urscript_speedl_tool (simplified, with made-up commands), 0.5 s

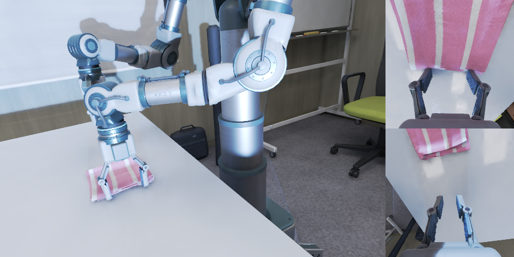R -307 216 711, 0 100 -1, -96 0 -28, 30. L -190 323 486, 3 100 -6, 88 0 47, 76. Base. Camera 334, -4 36 93, 100 10 0

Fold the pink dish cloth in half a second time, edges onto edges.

right: speedl(in_tool([0.000, 0.000, 0.000, 0.00, 0.00, 0.00]), a=5)
right: rq_move(177)
left: speedl(in_tool([0.000, -0.009, -0.030, 0.01, 0.00, 0.10]), a=5)
left: rq_move(76)
set_base([0.000, 0.000, 0.000])
